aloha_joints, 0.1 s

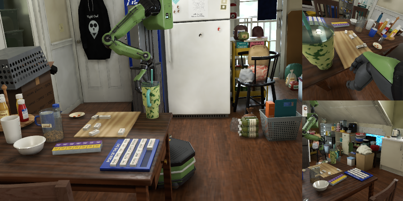R joints -45 40 122 -82 146, 190 -397 130, 31 7 -95, -36 -91 -19, 32, tips 15 23 124, 24 71 125, 6 70 125, -10 40 66. Torso joints 857. Base. Camera 1503 -1948 653, -61 74 -28, 79 61 -7
[-0.792, 0.701, 2.122, -1.427, 2.544, 0.34, 0.015, 0.023, 0.124, 0.024, 0.071, 0.125, 0.006, 0.070, 0.125, -0.010, 0.040, 0.066, 0.857, 0.000, 0.000, 0.000]

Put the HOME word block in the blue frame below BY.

[-0.842, 0.799, 1.950, -1.169, 2.501, 0.34, 0.015, 0.024, 0.124, 0.024, 0.071, 0.125, 0.007, 0.070, 0.125, -0.010, 0.041, 0.065, 0.857, 0.000, 0.000, 0.000]
